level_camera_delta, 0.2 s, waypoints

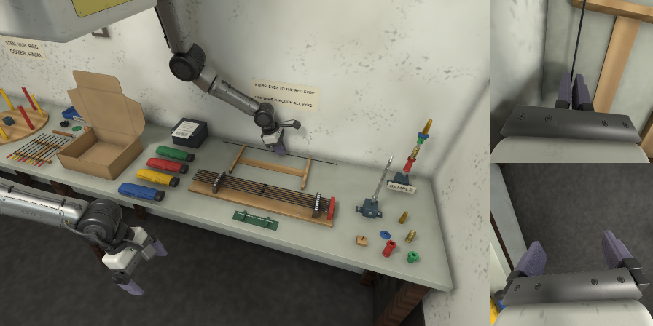R -238 644 356, 40 91 -14, -32 0 -95, 94. L 141 717 915, 41 91 -7, -32 7 -94, 7. Base. Camera 742, 0 65 76, 100 1 0

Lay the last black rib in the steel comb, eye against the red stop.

R500500500 L500500500500500500493
